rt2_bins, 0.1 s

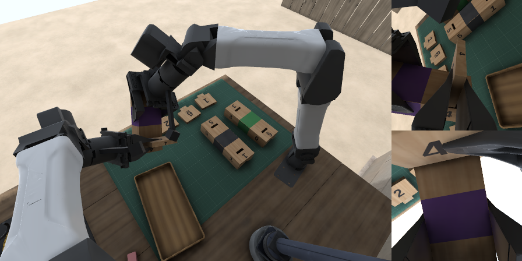R 447 4 1008, 54 29 -79, 23 85 47, 69. L 372 46 1010, -8 -82 -56, -52 51 -68, 11. Camera 132 173 1429, 37 -44 -82, -74 -67 3

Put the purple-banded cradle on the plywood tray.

0 128 128 129 128 131 130 54 129 128 128 128 127 128 252
